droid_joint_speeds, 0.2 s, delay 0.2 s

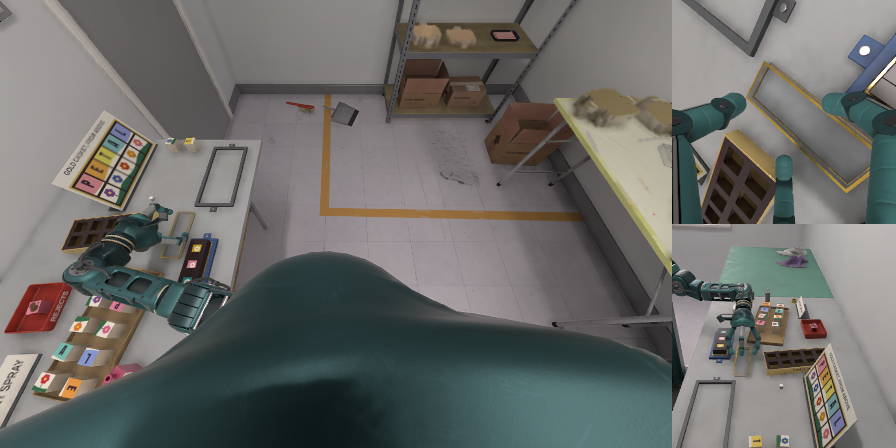R joints -67 44 52 -72 -78 -100, 467 458 54, 55 -8 -83, -82 11 -56, 78, tips 0 -47 152, 41 23 152, -41 24 152. Torso joints 603. Base. Camera 93 -9 678, 45 -6 -89, -14 -99 0

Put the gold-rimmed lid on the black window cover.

[0.07, 0.08, -0.33, 0.03, 0.15, 0.19, 0.47, 0.000, 0.000, 0.000, 0.000, 0.000, 0.000, 0.000, 0.000, 0.000, 0.000, 0.000, 0.000, 0.00]
